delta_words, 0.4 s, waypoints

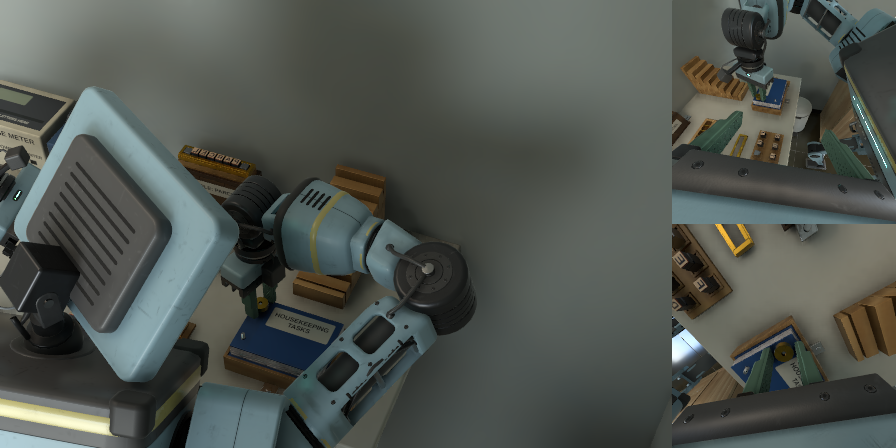R -116 1221 1029, 1 100 -1, 64 0 77, 31. L -361 1040 988, 82 54 -18, -31 14 -94, 110. Base. Camera 1295, 0 71 70, 100 0 0

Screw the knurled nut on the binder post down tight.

R down 1 away 1 tipnear 1 ccw 53 tipleft 1 L right 0
